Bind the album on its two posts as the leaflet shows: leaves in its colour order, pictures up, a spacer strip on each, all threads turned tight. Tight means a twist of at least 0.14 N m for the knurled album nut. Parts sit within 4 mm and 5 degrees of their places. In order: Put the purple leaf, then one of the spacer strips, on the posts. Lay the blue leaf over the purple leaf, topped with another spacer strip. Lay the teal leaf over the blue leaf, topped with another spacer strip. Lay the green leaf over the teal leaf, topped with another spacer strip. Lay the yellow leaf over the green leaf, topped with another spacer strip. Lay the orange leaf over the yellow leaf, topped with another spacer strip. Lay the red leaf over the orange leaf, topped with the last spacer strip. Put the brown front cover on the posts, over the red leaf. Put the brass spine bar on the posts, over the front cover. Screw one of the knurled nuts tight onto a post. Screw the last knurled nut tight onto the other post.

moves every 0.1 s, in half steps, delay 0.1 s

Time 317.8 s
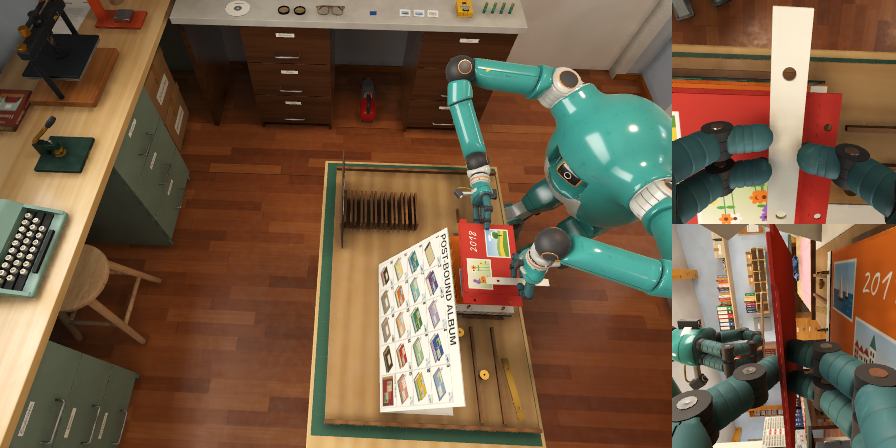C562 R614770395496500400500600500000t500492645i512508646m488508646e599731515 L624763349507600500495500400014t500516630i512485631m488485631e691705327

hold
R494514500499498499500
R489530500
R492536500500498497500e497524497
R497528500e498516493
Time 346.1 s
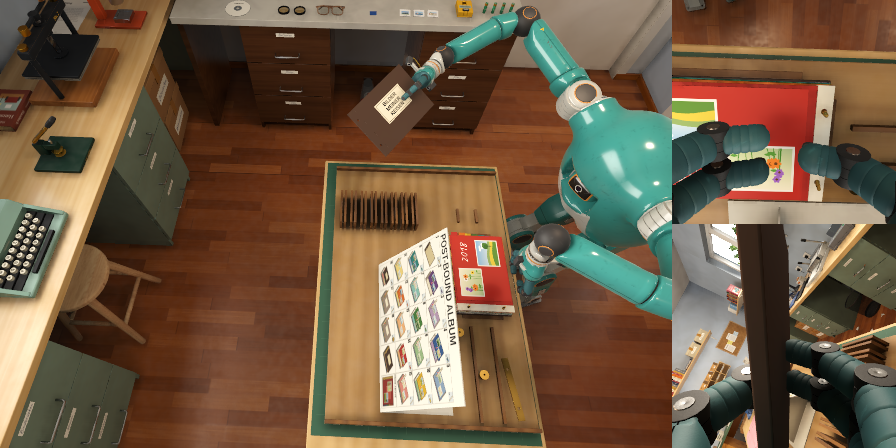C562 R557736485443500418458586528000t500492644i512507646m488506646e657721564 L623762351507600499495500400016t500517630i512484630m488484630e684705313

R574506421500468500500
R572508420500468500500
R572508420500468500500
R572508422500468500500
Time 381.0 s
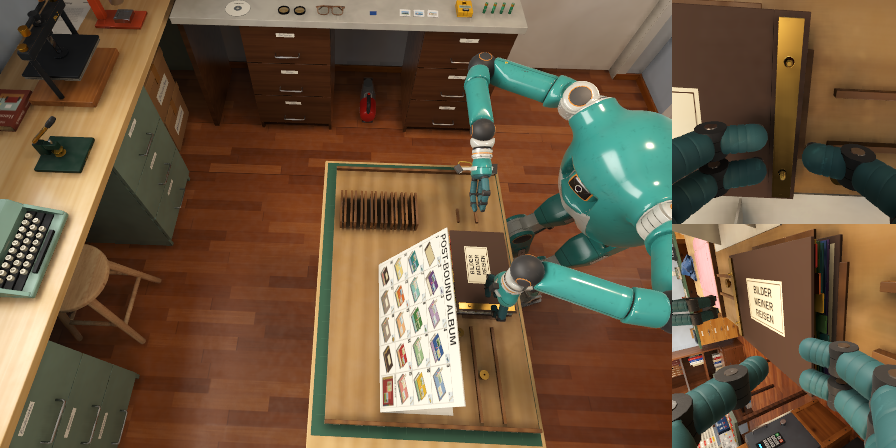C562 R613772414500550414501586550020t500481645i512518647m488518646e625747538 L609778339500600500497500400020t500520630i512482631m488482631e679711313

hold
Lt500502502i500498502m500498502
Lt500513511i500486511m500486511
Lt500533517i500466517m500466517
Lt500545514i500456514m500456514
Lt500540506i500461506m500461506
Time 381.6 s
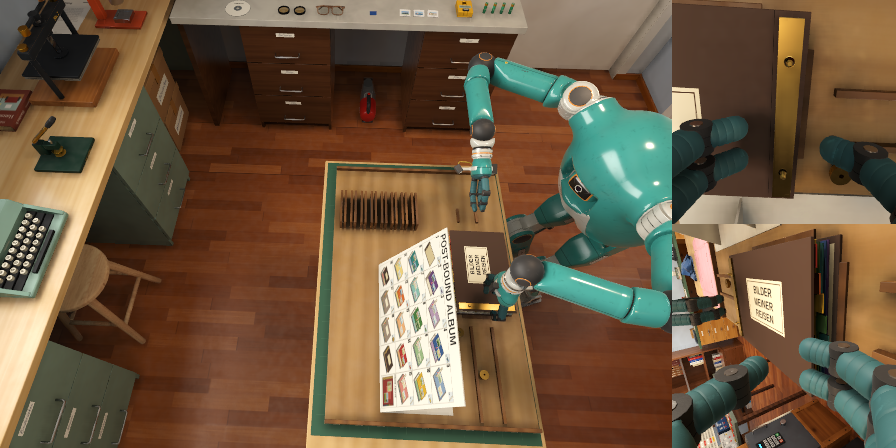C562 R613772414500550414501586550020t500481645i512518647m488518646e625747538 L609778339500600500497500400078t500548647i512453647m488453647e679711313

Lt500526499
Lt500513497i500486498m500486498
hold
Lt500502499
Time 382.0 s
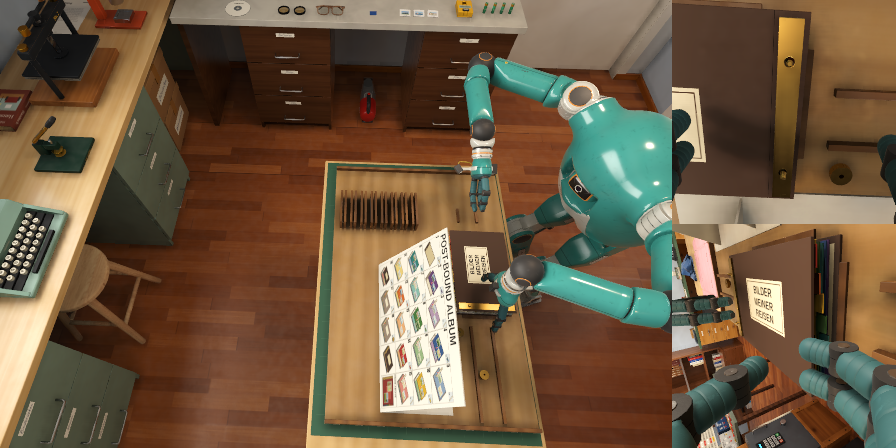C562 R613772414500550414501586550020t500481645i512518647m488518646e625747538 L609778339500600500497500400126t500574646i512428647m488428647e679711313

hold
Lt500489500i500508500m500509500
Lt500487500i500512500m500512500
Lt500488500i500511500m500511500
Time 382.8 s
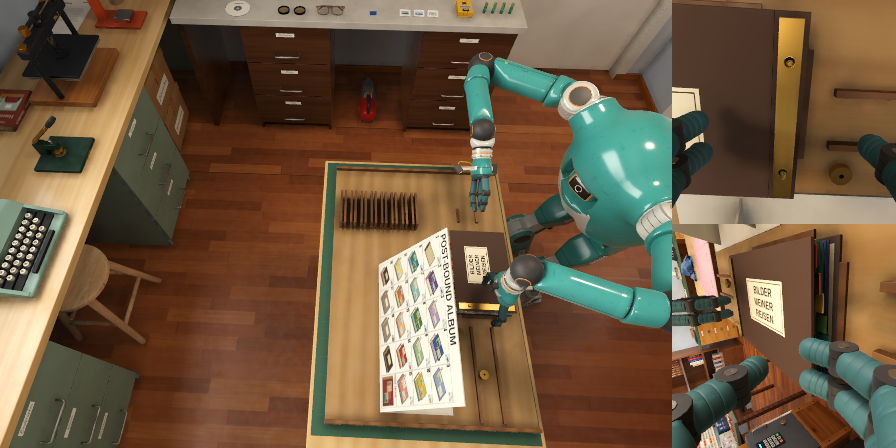C562 R613772414500550414501586550020t500481645i512518647m488518646e625747538 L609778339500600500497500400093t500557646i512447647m488447647e679711313

Lt500494500i500511500m500511500
Lt500493500i500511500m500511500
Lt500492500i500511500m500511500
Lt500492500i500511500m500512500
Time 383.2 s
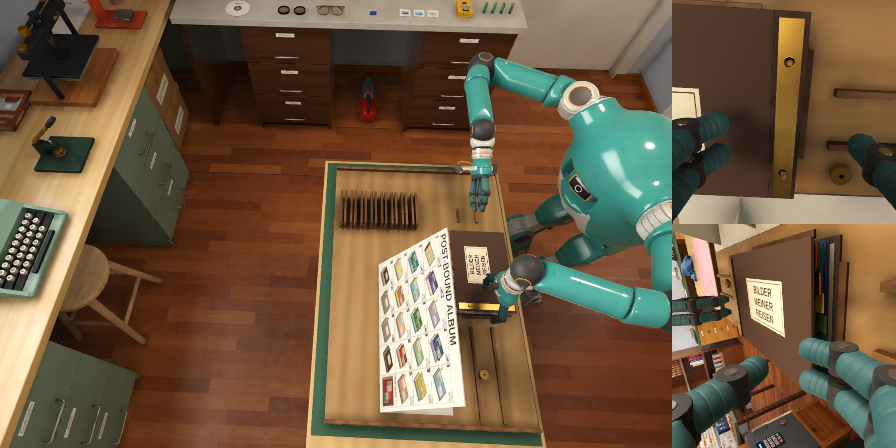C562 R613772414500550414501586550020t500481645i512518647m488518646e625747538 L609778339500600500497500400073t500549646i512459647m488459647e679711313

Lt500491500i500512500m500512500
Lt500491500i500512500m500512500
Lt500491500i500512500m500511500
Lt500488500i500506500m500506500
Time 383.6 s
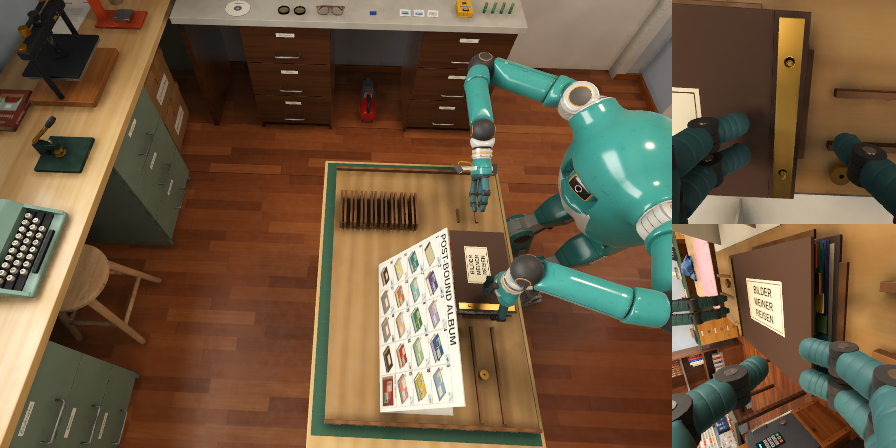C562 R613772414500550414501586550020t500481645i512518647m488518646e625747538 L609778339500600500497500400049t500539646i512472647m488473647e679711313

Lt500488500i500505500m500504500
Lt500488500
Lt500498499i500504499m500504499
Lt500497500i500501500m500501500
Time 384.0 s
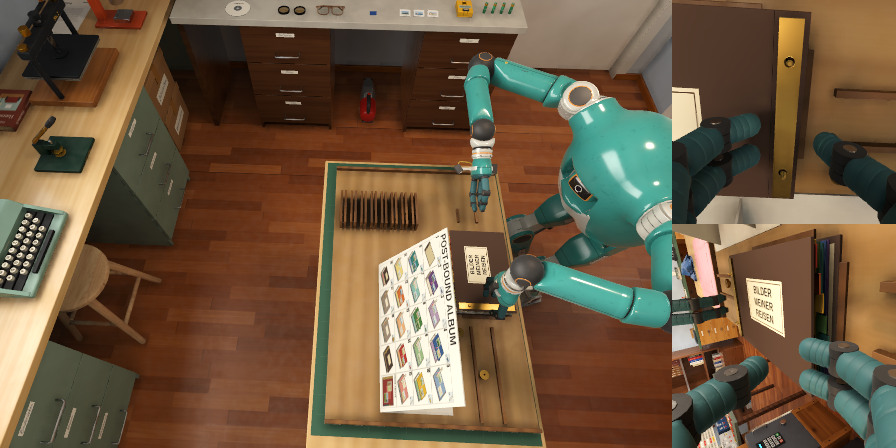C562 R613772414500550414501586550020t500481645i512518647m488518646e625747538 L609778339500600500497500400032t500527646i512478647m488478647e679711313

Lt500498500
Li500499500m500499500
Lt500498500
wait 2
L494482495500494500500
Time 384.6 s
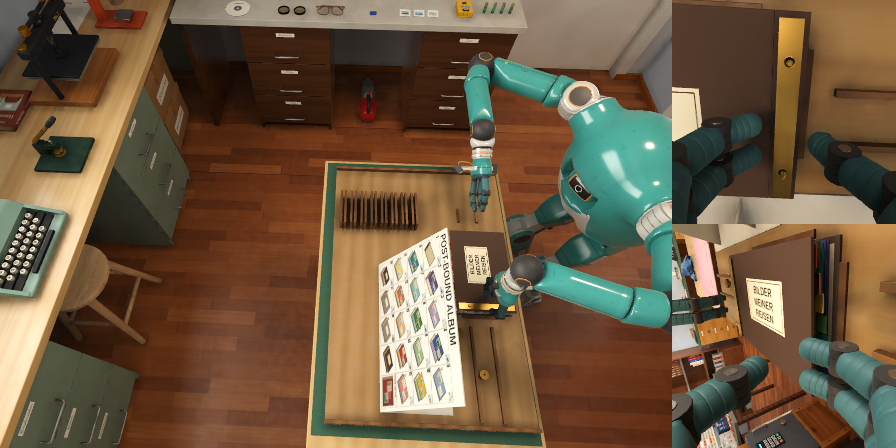C562 R613772414500550414501586550020t500481645i512518647m488518646e625747538 L609778339500600500497500400030t500525646i512477647m488477647e679711313

L487468488500486500500
L471480476500470500500
L455504461500454500500
L440522447500440500500
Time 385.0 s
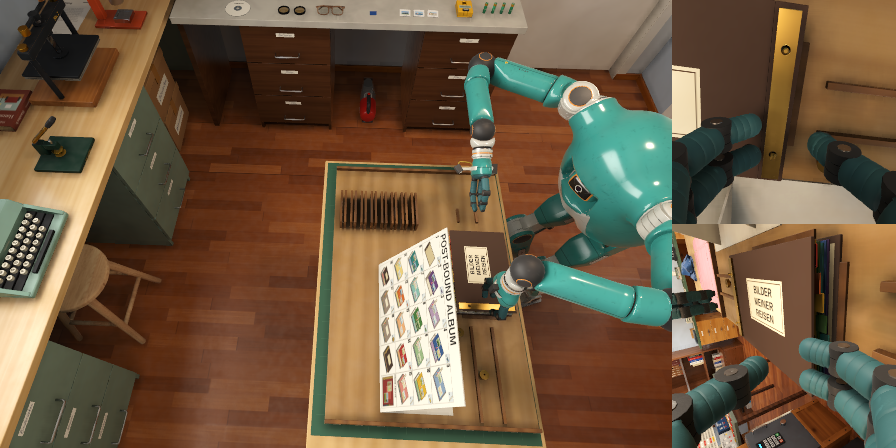C562 R613772414499550413501587550020t500481645i512518647m488518646e625747538 L605774335500600500513500401030t500525646i512477647m488477647e675711315

L434530444500434500500
L442532451500442500500e453518530
L456532462499454501500
L475536477499472501500
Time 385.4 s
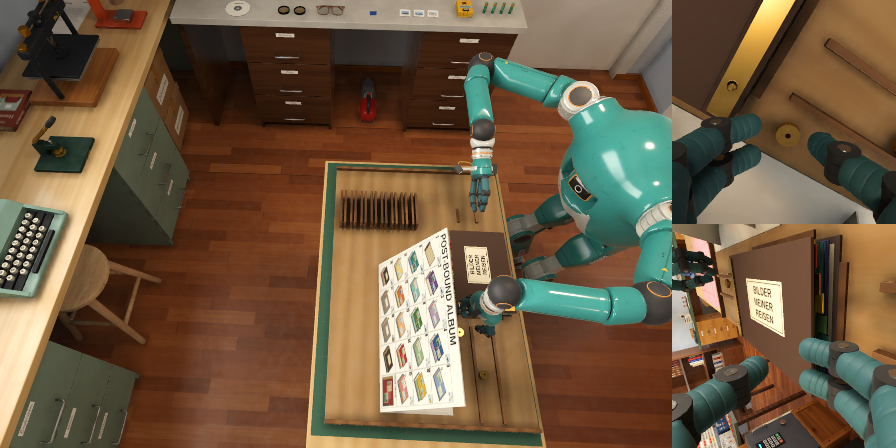C562 R613772414499550414501586550020t500481645i512518647m488518646e625747538 L592780325501600500554500416030t500525646i512477647m488477647e666715321

L490540490
L497528497
hold
L501500501500500500500
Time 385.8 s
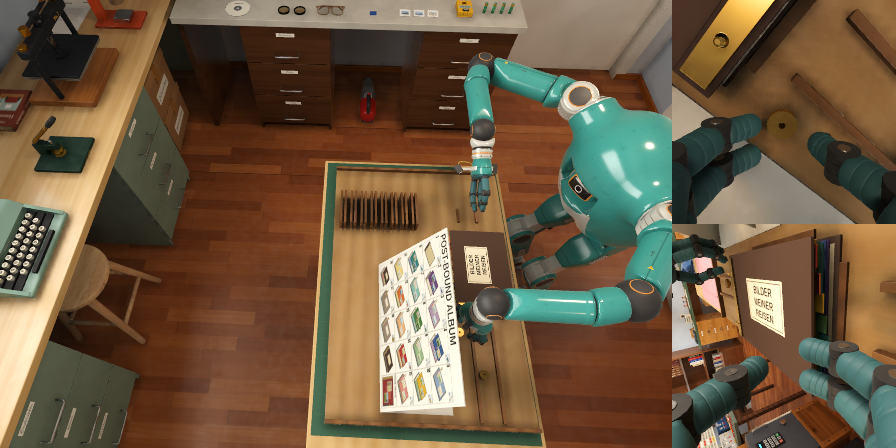C562 R613772414500550414501586550020t500481645i512518647m488518646e625747538 L590787322500600500561500420030t500525646i512477647m488477647e664718322

hold
L500502500
L500516500
L500528500
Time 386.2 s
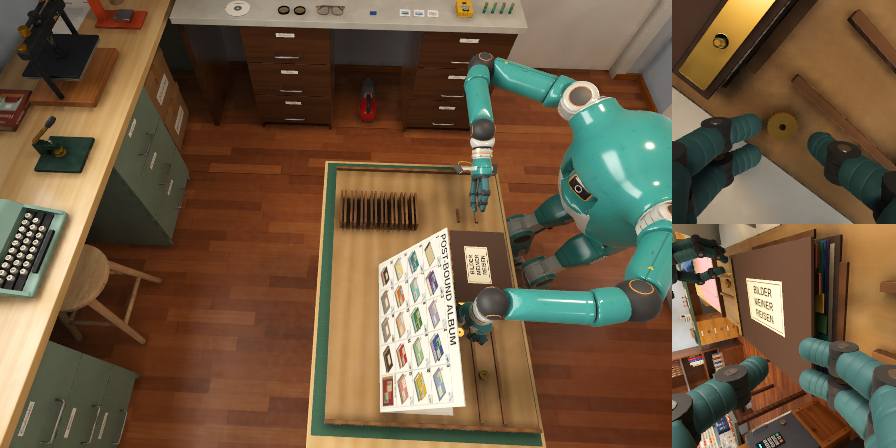C562 R613772414500550413501586550020t500481645i512518647m488518646e625747538 L590788323500600500561500421030t500525646i512477647m488477647e664718321

L501530499
L500524500
L500522500
L500518500
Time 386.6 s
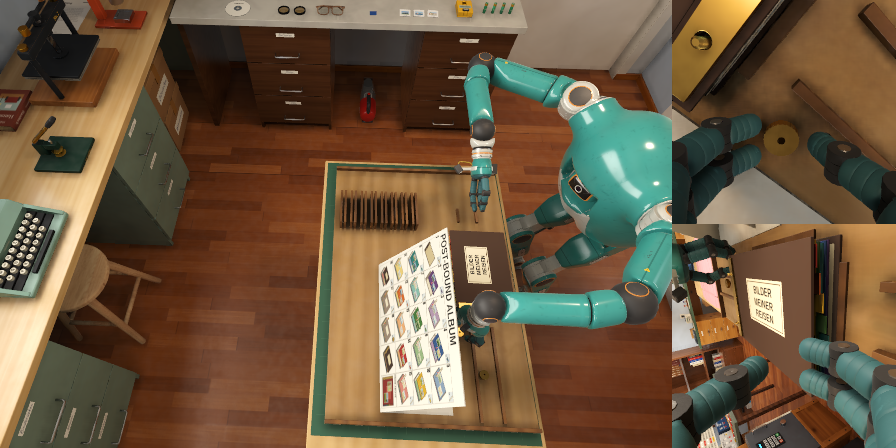C562 R613772414500550414501586550020t500481645i512518647m488518646e625747538 L590794323500600500561500421030t500525646i512477647m488477647e663721321

L500512500
L500504500
hold
Lt500495500i500504500m500504500
Li500505500m500505500
Lt500495500i500505500
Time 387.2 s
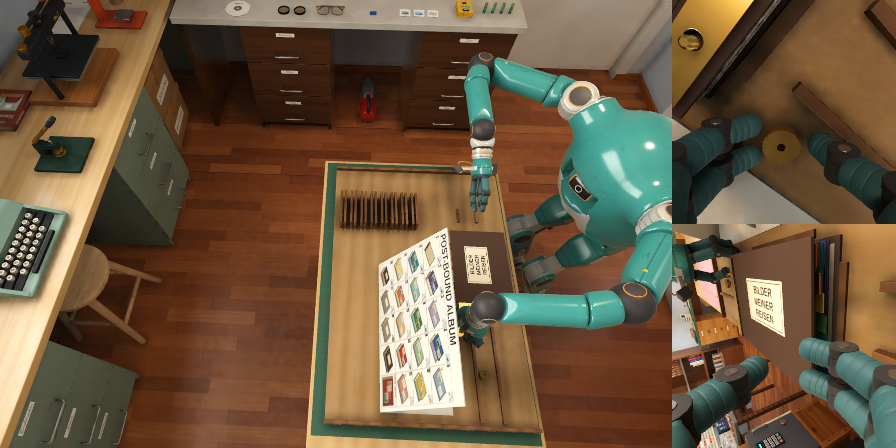C562 R613772414500550414501586550020t500481645i512518647m488518646e625747538 L590795322500600500561500420027t500523646i512479647m488479647e663721321

Lt500494500i500505500m500505500
Lt500495500i500505500m500505500
Lt500494500i500505500m500505500
Lt500500499i500505500m500500499
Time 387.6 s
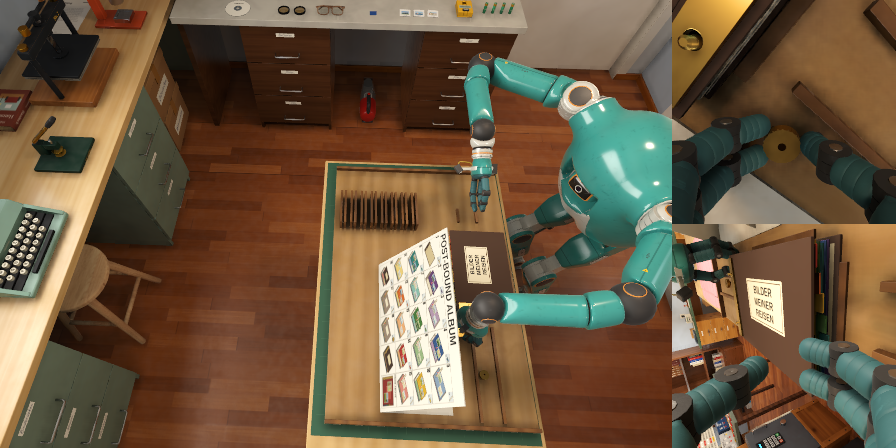C562 R613772414500550413501586550020t500481645i512518647m488518646e625747538 L590795322500600500561500420018t500519646i512484647m488483647e663721321

Lt500500499i500505500m500500499
Lt500493497i500503498m500506498
Lt500482494i500509496m500513496
Lt500474488i500516492m500520492
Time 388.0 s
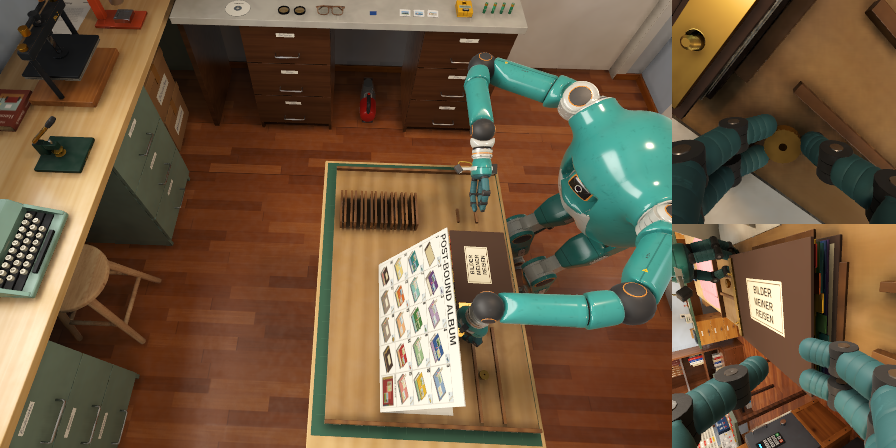C562 R613772414500550413501587550020t500481645i512518647m488518646e625747538 L590795323500600500561500420016t500518645i512487647m488484646e663721321

Lt500476489m500519493
L500500500
L500494500t500479490m500520492
L500486500i500516493
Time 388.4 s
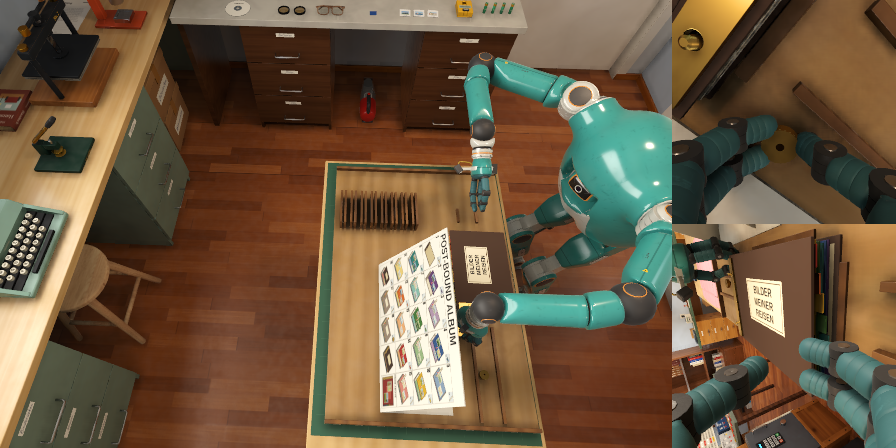C562 R613772414500550414501586550020t500481645i512518647m488518646e625747538 L590795323500600500561500420013t500515645i512487646m488484647e663721321

L500480500
L500476500
L500468500
L499466499
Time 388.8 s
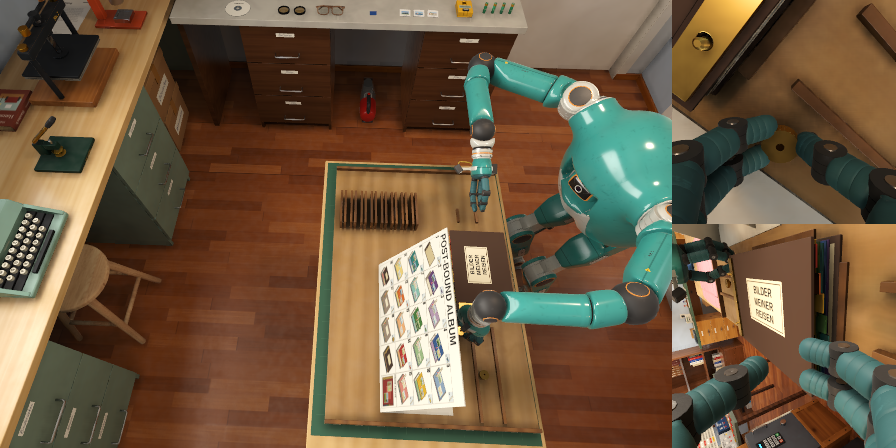C562 R613772414500550413501586550020t500481645i512518647m488518646e625747538 L590791323500600500561500420013t500515645i512487646m488484647e664719321

L499478499
L500492500
hold
hold
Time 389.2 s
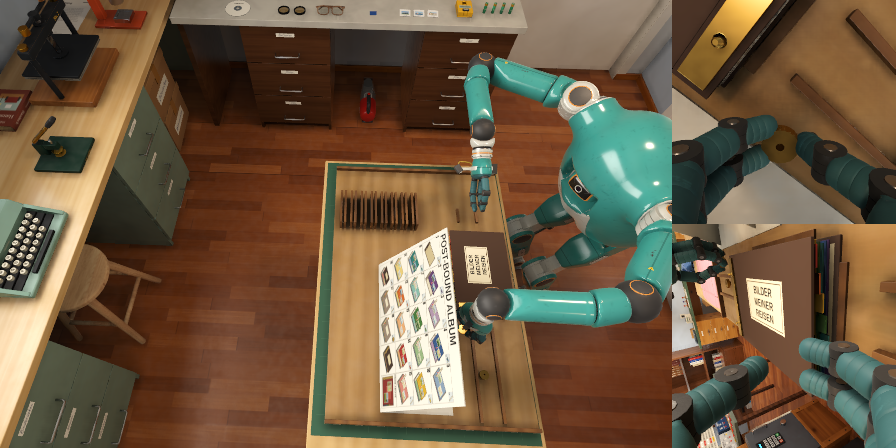C562 R613772414500550414501586550020t500481645i512518647m488518646e625747538 L590787322500600500561500420013t500515645i512487646m488484647e664718321

L500482506500506500500
L503464514499514501500
L507460525499530501500
L511466535499544499500
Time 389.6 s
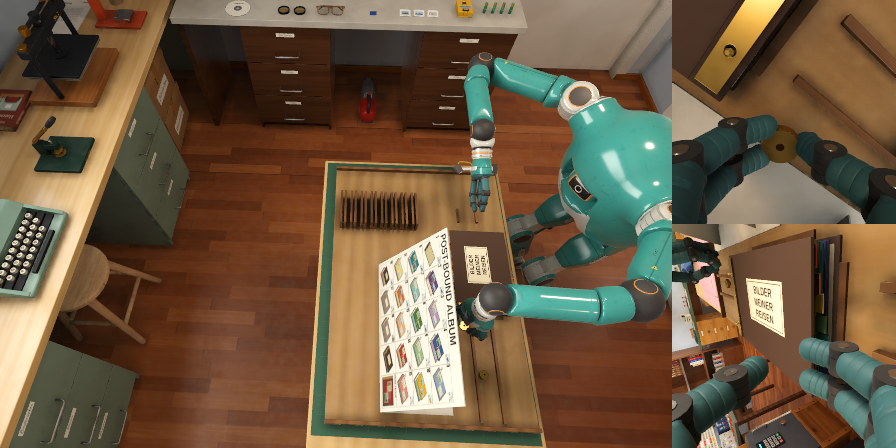C562 R613772414500550413501587550020t500481645i512518647m488518646e625747538 L591781325499600500551500414013t500515645i512487646m488484647e665715321

L514470543500554497500
L514470546500556500500
L513472545500554500500e509480503
L513478539500550500500
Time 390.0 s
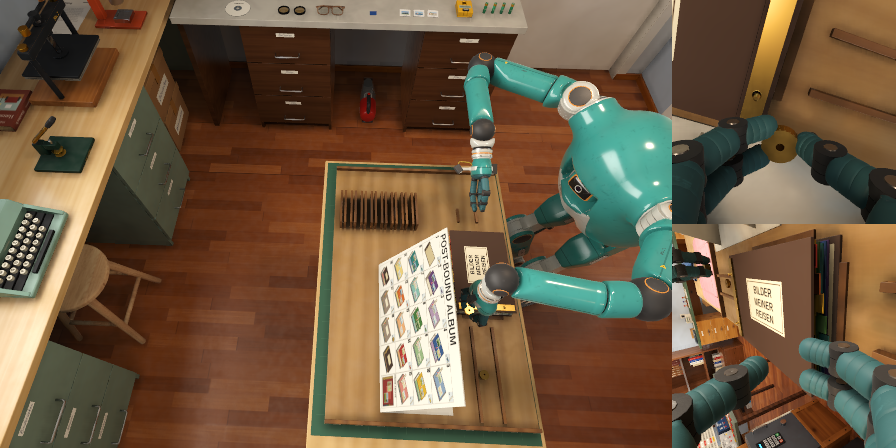C562 R613772414500550413501587550020t500481645i512518647m488518646e625747538 L594775335500600499513499401013t500515645i512487646m488484647e667712321

L508498529500534500500
L503518514501518499500
L502518504501508499500
hold
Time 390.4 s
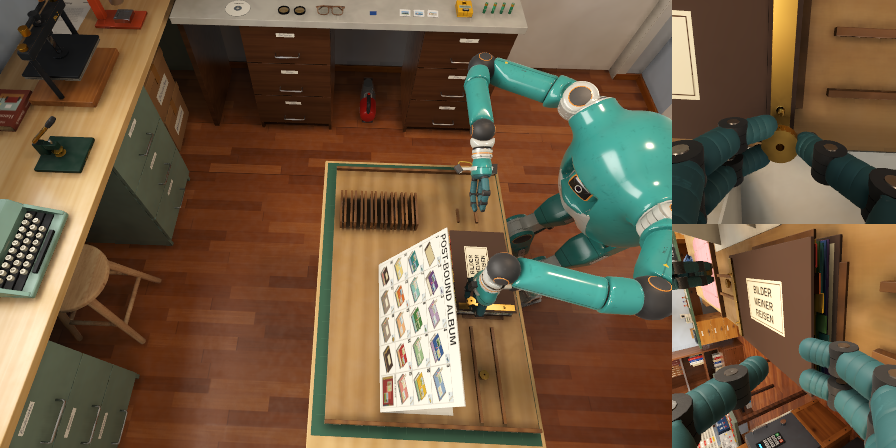C562 R613772414500550414501586550020t500481645i512518647m488518646e625747538 L595776339500600500495500400013t500515645i512487646m488484647e667712321

hold
L506512500
L511524500
L511526500
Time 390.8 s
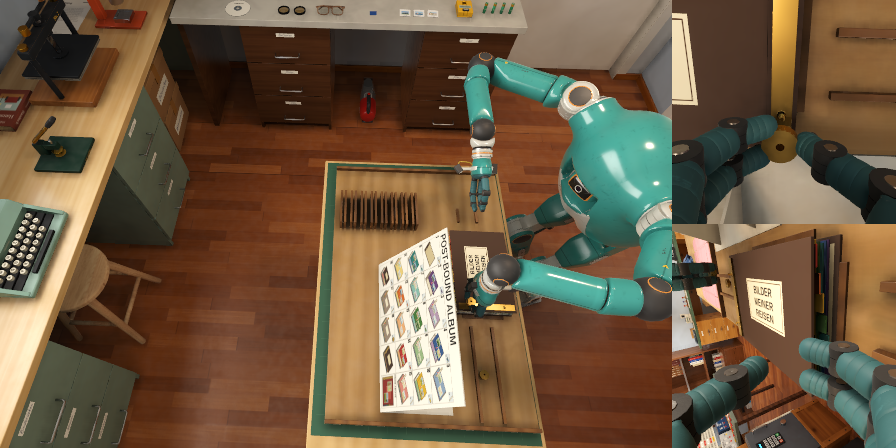C562 R613772414500550413501586550020t500481645i512518647m488518646e625747538 L596779339500600500495500400013t500515645i512487646m488484647e668713320

L506518500
L503514500
L500514500
L500512500
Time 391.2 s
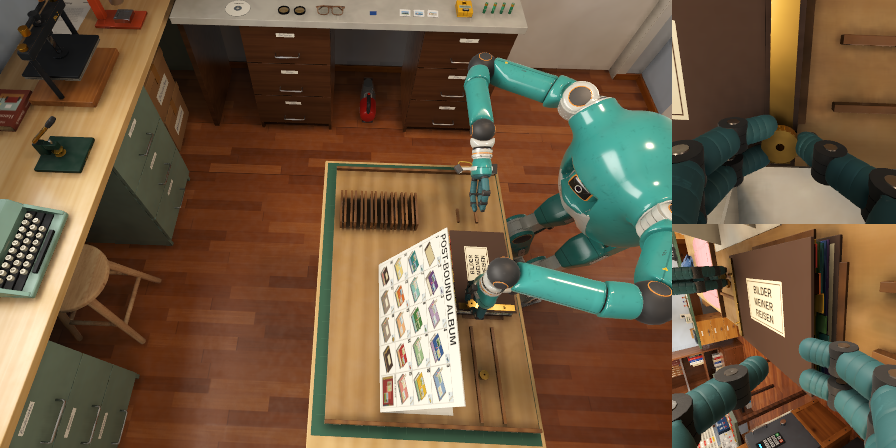C562 R613772414500550414501586550020t500481645i512518647m488518646e625747538 L597782339500600500495500400013t500515645i512487646m488484647e668714319

L500510500
hold
hold
hold
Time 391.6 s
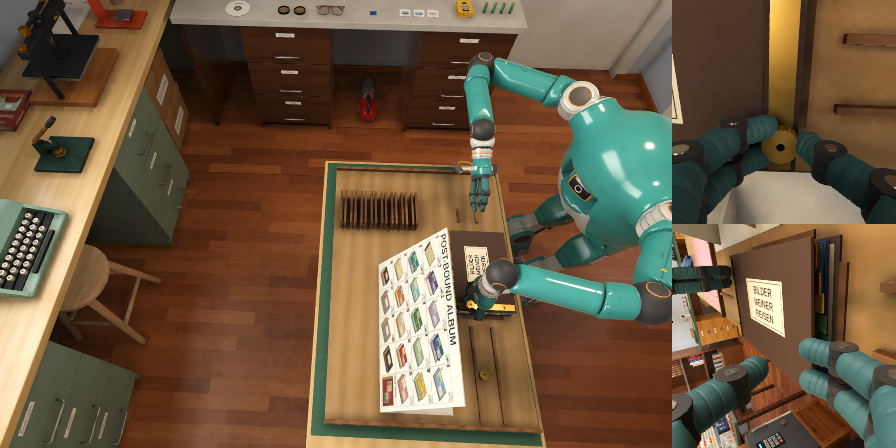C562 R613772414500550414501586550020t500481645i512518647m488518646e625747538 L597783339500600500495500400013t500515645i512488646m488484647e668714319

L500500500500548500500t500482492i500514494m500517493
L501500501500596500500t500484493i500512495m500515494
L501500501500616500500t500485494i500511496m500514495e500506497
L501500501500618500500t500485494i500510496m500513495
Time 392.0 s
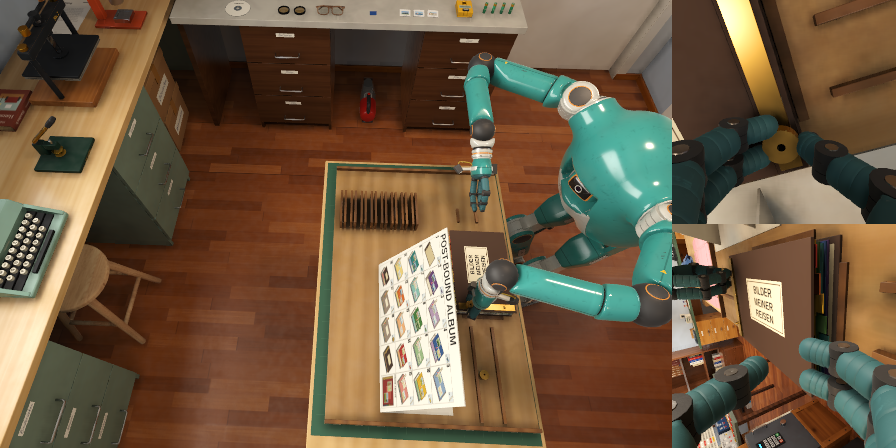C562 R613772414500550414501586550020t500481645i512518647m488518646e625747538 L597783339500600500443500418013t500516645i512488646m488484646e668716319

L501500501499618499500t500486495i500509497m500512496
L503502500497618500500t500487495i500508497m500511496
L504502501500618500500i500507497e503504497
L504500501500618500500t500487495m500510496
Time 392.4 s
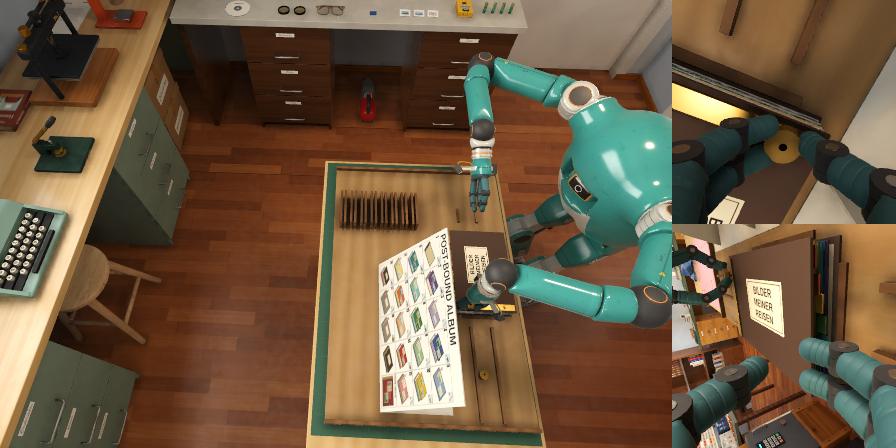C562 R613773414500550414501586550020t500481645i512518647m488518646e625747538 L597783339499600500400499491014t500518646i512489646m488486646e668717318

L504500501499618499500i500506498m500509497
L504502501499620499500t500487495m500508497
L506502500500618500500i500505498
L506500500500618500500e500504497
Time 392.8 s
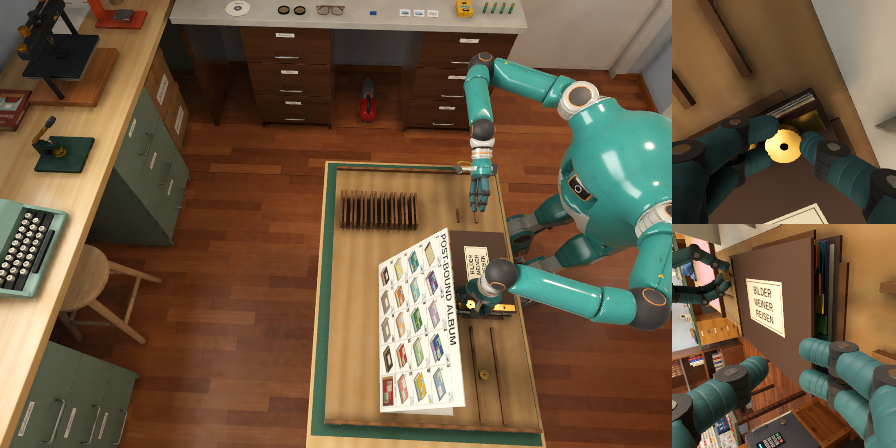C562 R613772414500550413501587550020t500481645i512518647m488518646e625747538 L596783339499600500429499570014t500518646i512489646m488486646e668720317

L506500500499618499500
L506500500499618499500
L506500497499618499500
L506500497499618499500e501502499
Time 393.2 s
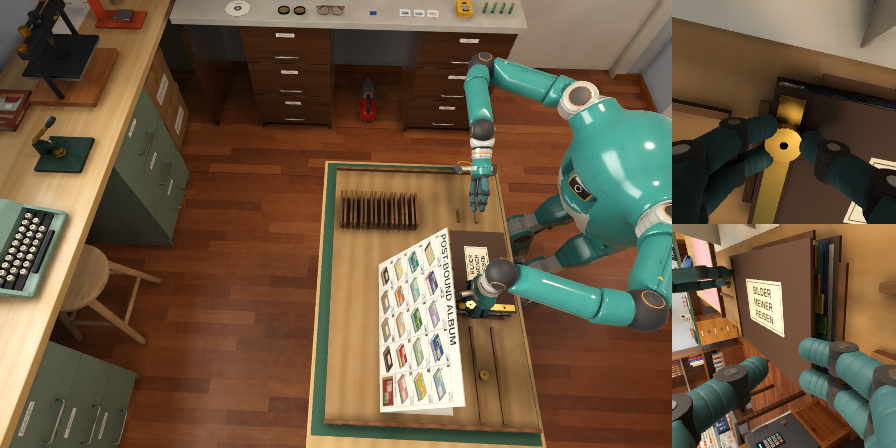C562 R613772414500550414501586550020t500481645i512518647m488518646e625747538 L596783339499600500508500600014t500518646i512488646m488486646e668721317

L506500497499618499500
L506500497500618500500i500507497m500507498
L504500496500618500500
L504500496499618499500
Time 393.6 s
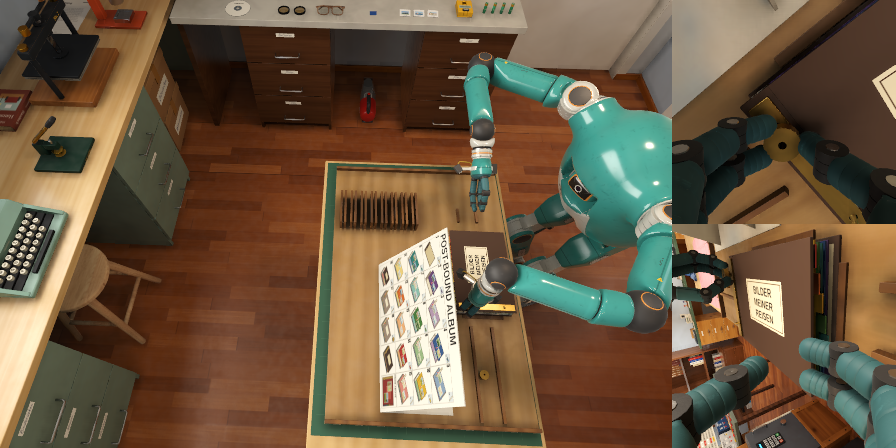C562 R613772414500550413501587550020t500481645i512518647m488518646e625747538 L597783339499600500582500558014t500517646i512487646m488485646e668723317

L504500496497618500500e503504497
L503500494500610500500t500491497i500506498m500507498
L501500496500570500500t500497499i500502499m500502499
L501502496499526499500t500501500i500499500m500499500
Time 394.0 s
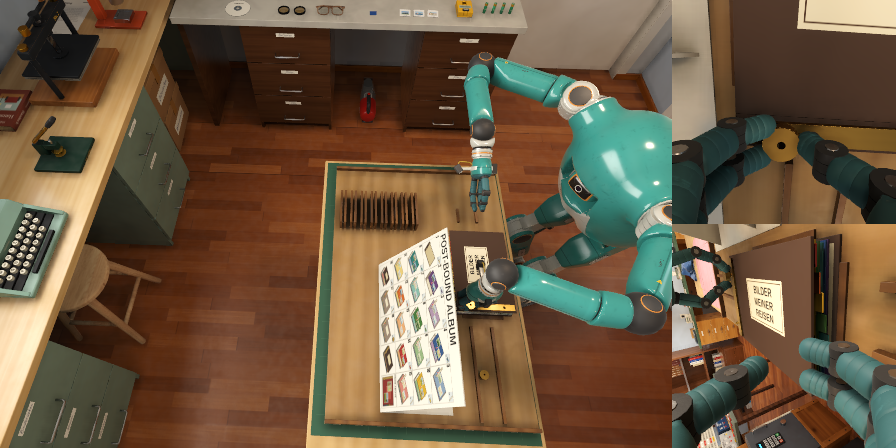C562 R613772414500550413501587550020t500481645i512518647m488518646e625747538 L597783339500600500599500488014t500517646i512486646m488484647e668724316

L501500496499506499500t500503500i500498500m500498500
Lt500504500i500497500m500497500
Lt500505500i500497500m500496500
Lt500505500i500493500m500494500
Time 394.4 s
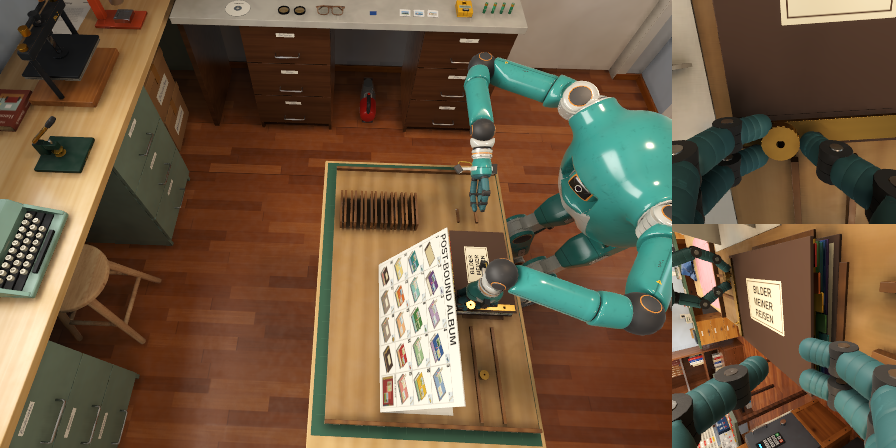C562 R613772414500550414501586550020t500481645i512518647m488518646e625747538 L597783339500600500599500485022t500521646i512483647m488481647e668724316

Li500492500m500496500
L500500500i500493500
L499500501500478500500i500498500
L499496501500434500500e500490503
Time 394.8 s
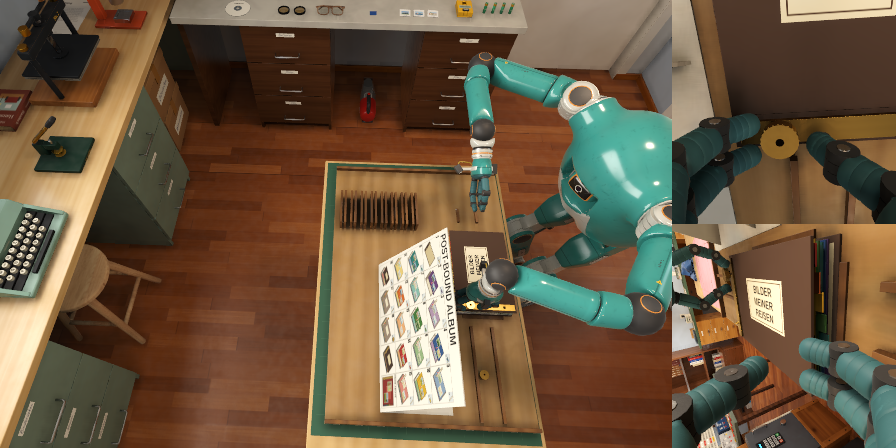C562 R613772414500550414501586550020t500481645i512518647m488518646e625747538 L597783339500600500600500491031t500524646i512475647m488477647e668724316

L500496500500400500500i500502500
L500496500500386500500
L500500500500384500500
L500500500500384500500e501492501
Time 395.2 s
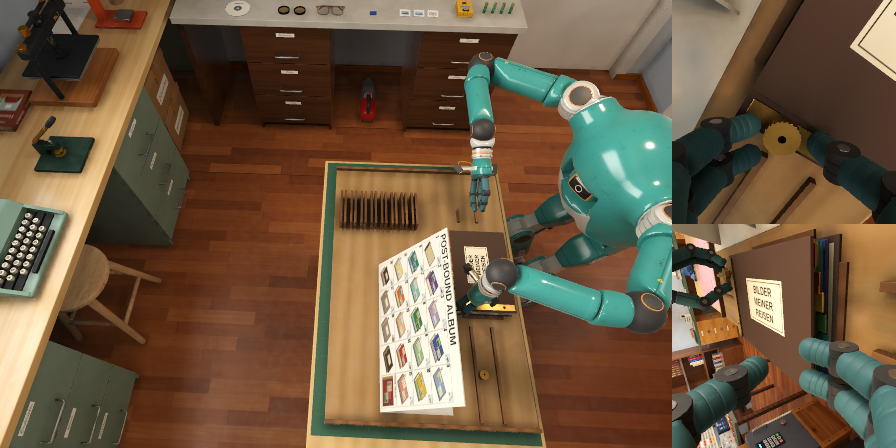C562 R613772414500550414501586550020t500481645i512518647m488518646e625747538 L597783339500600500576500565030t500524646i512477647m488477647e668722317

L500500500501386501500
L500498500500386500500
L500500500500384500500e499488504
L499500501500384500500
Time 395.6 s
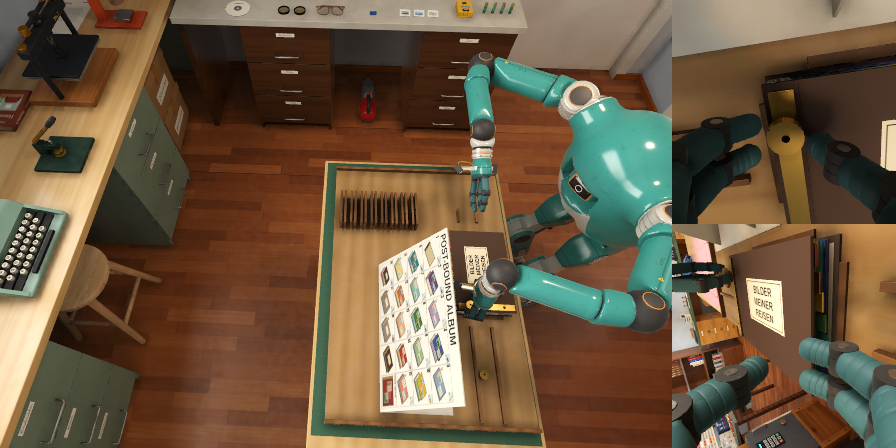C562 R613772414500550414501586550020t500481645i512518647m488518646e625747538 L597783339500600500501500600030t500524646i512477647m488477647e668720317

L500500500500386500500
L500500500500386500500
L500500500500384500500
L500498500500384500500e499488504
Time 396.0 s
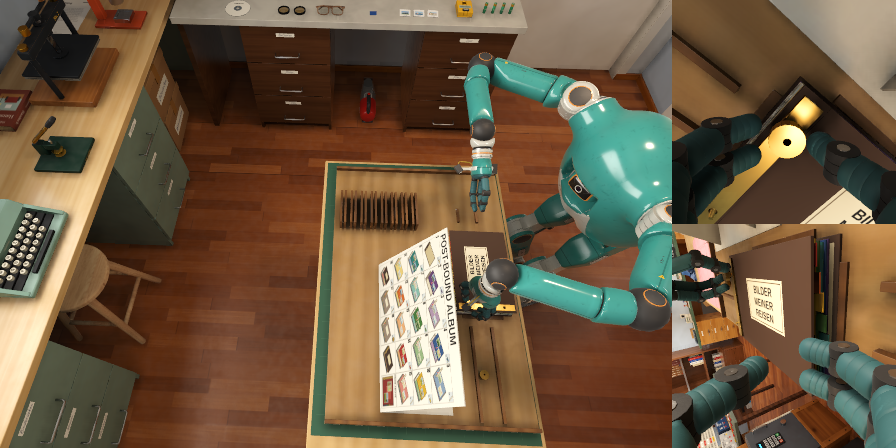C562 R613772414500550413501587550020t500481645i512518647m488518646e625747538 L597783339500600500426500567030t500524646i512477647m488477647e668719317

L500500500500386500500
L499500501500386500500
L500500500500384500500
L500498500500384500500e502486504
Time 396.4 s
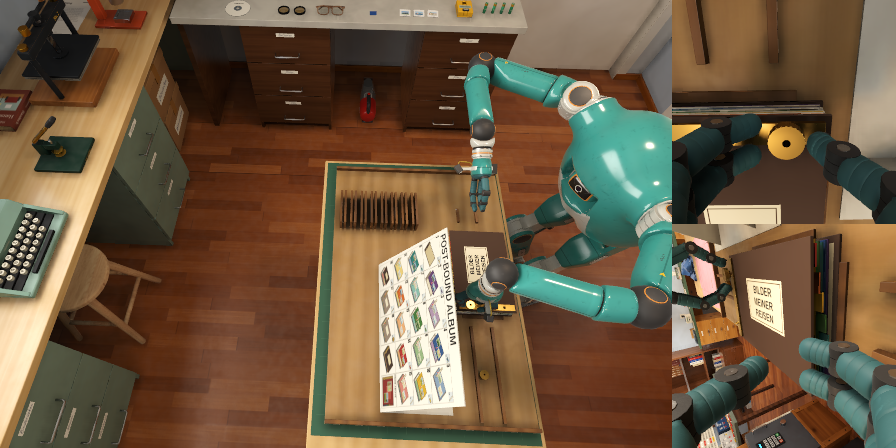C562 R613772414500550414501586550020t500481645i512518647m488518646e625747538 L597783339500600500401500488030t500524646i512477647m488477647e668717318

L500500500500384500500
L500500500500386500500
L500502500500386500500
L500500500501384501500
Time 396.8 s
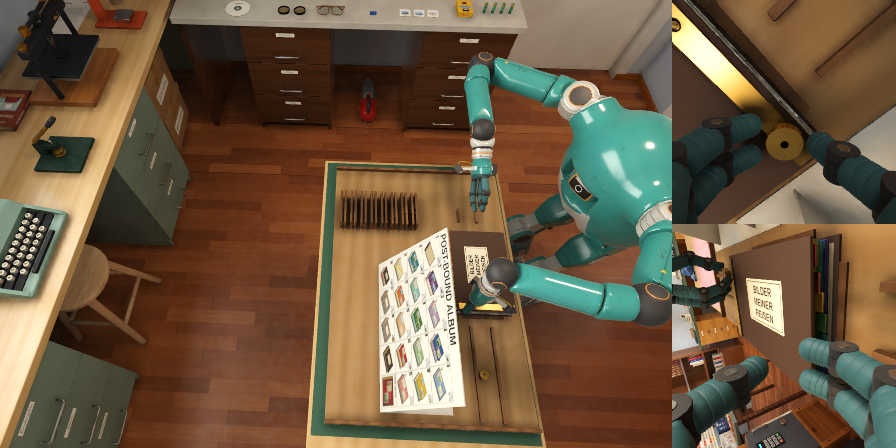C562 R613772414500550414501586550020t500481645i512518647m488518646e625747538 L597783339500600499444499417030t500524646i512477647m488477647e668715319

L500498500501384501500e502486504
L500498500500386500500
L500500500501386499500t500494500i500505500m500506500
L500504500501386499500
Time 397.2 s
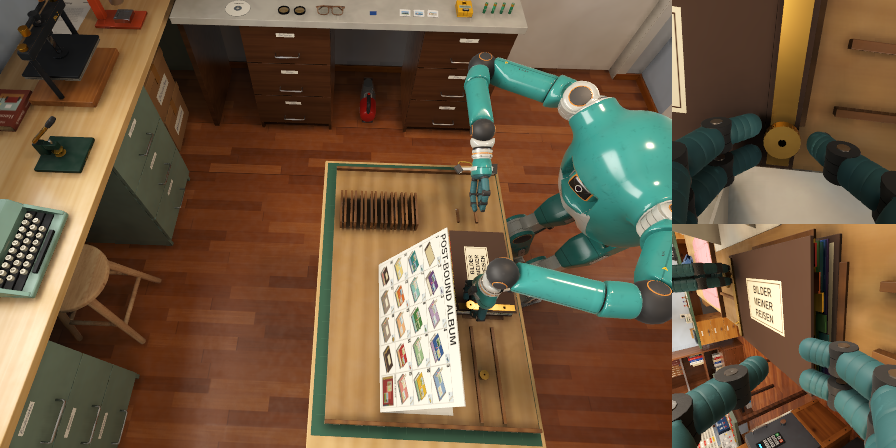C562 R613772414500550413501587550020t500481645i512518647m488518646e625747538 L597782339500600500525500403028t500523646i512478647m488478647e668713320

L500504500500406500500t500494500i500505500m500506500
L500502500500448500500t500494500i500505500m500506500
Lt500494500i500505500m500506500
L500500500500498500500t500499500i500505500m500501500
